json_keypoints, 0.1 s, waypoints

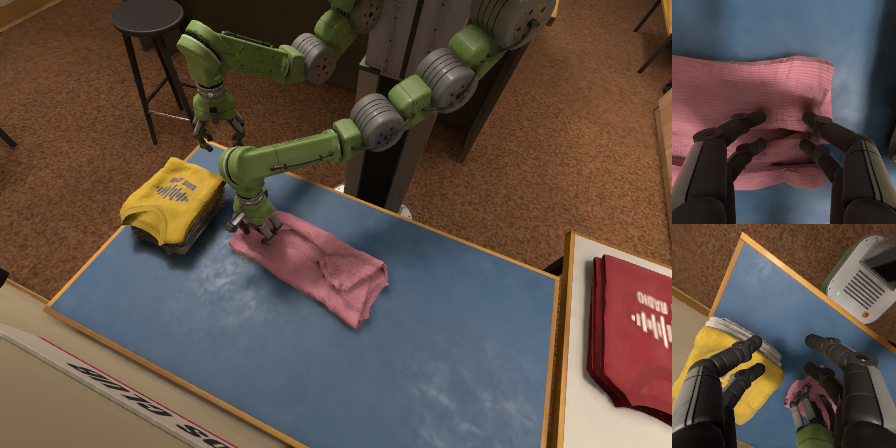R 377 -345 969, 4 -6 -100, -58 81 -7, 47, tips 18 -32 147, 18 32 147, -18 32 147, -18 -31 147. L 508 -175 839, 0 0 -100, -12 -99 0, 39, tips 19 28 147, 18 -28 146, -18 -28 147, -18 27 147. Base. Camera 861 155 1615, -50 -17 -85, -41 91 6
{"right": {"points": [371.6, -338.2, 1089.1, 396.0, -372.6, 971.8, 357.2, -317.9, 967.0], "thumb": [18.3, -31.6, 146.8], "index": [18.4, 31.7, 146.7], "middle": [-18.4, 31.5, 146.7], "ring": [-18.4, -31.4, 147.1]}, "left": {"points": [507.6, -174.7, 958.9, 504.6, -204.2, 838.9, 511.6, -145.2, 838.9], "thumb": [18.8, 27.7, 146.9], "index": [18.4, -27.7, 146.3], "middle": [-18.4, -28.2, 146.7], "ring": [-18.4, 27.1, 146.6]}, "base": [0.0, 0.0, 0.000]}

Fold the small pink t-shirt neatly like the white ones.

{"right": {"points": [371.5, -337.4, 1089.5, 395.9, -371.8, 972.2, 357.1, -317.2, 967.4], "thumb": [18.3, -31.7, 146.8], "index": [18.4, 31.5, 146.7], "middle": [-18.4, 31.3, 146.7], "ring": [-18.4, -31.6, 147.1]}, "left": {"points": [508.3, -174.2, 955.4, 504.8, -204.2, 835.6, 511.9, -145.2, 835.3], "thumb": [18.8, 26.6, 147.1], "index": [18.4, -28.1, 147.2], "middle": [-18.4, -27.8, 147.0], "ring": [-18.4, 26.6, 146.6]}, "base": [0.3, 0.4, 0.001]}
